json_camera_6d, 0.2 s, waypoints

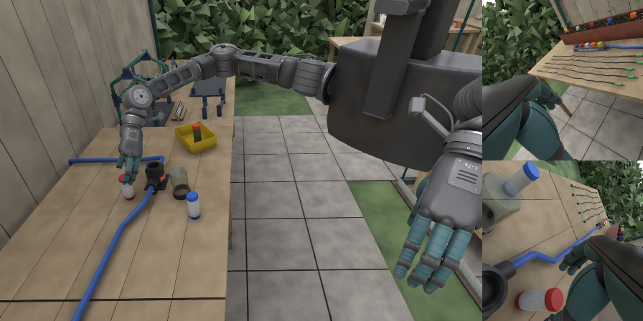R -343 34 857, -40 82 41, 33 54 -77, 72, tips 15 4 125, 24 91 125, 7 93 125, -10 40 66. L 241 119 402, -11 83 55, 53 -41 74, 96, tips 15 12 123, 21 -106 124, 4 -106 125, -13 -107 122. Camera 614, -1 -82 -57
{"right": {"position": [-0.343, 0.034, 0.857], "rotation": [0.856, 0.175, 0.487, 0.328, 0.544, -0.772], "gripper": 0.072, "thumb": [0.015, 0.004, 0.125], "index": [0.024, 0.091, 0.125], "middle": [0.007, 0.093, 0.125], "ring": [-0.010, 0.040, 0.066]}, "left": {"position": [0.241, 0.119, 0.402], "rotation": [-0.837, -0.375, 0.398, 0.535, -0.412, 0.738], "gripper": 0.096, "thumb": [0.015, 0.012, 0.123], "index": [0.021, -0.106, 0.124], "middle": [0.004, -0.106, 0.125], "ring": [-0.013, -0.107, 0.122]}}

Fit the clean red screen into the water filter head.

{"right": {"position": [-0.350, 0.049, 0.864], "rotation": [0.856, 0.176, 0.486, 0.327, 0.544, -0.773], "gripper": 0.050, "thumb": [0.015, 0.018, 0.124], "index": [0.024, 0.079, 0.125], "middle": [0.007, 0.081, 0.125], "ring": [-0.010, 0.040, 0.065]}, "left": {"position": [0.241, 0.119, 0.403], "rotation": [-0.838, -0.375, 0.397, 0.534, -0.412, 0.738], "gripper": 0.096, "thumb": [0.015, 0.012, 0.123], "index": [0.021, -0.106, 0.124], "middle": [0.004, -0.106, 0.125], "ring": [-0.013, -0.107, 0.122]}}
